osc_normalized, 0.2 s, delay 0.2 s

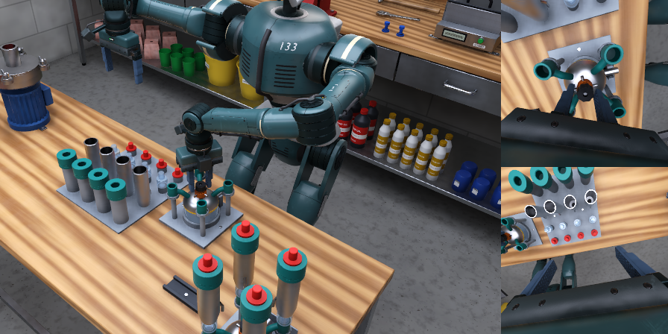R 340 -337 319, 0 0 -100, 0 -100 0, 110. L 400 -9 120, 0 0 -100, -88 47 0, 37. Base. Camera 1140 658 949, -65 -45 -61, -59 81 4

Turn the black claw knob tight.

[0.000, 0.000, 0.000, 0.000, 0.000, 0.000, -1.00, 0.000, 0.000, 0.000, 0.000, 0.000, 0.000, 0.57, 0.000, 0.000, 0.000]
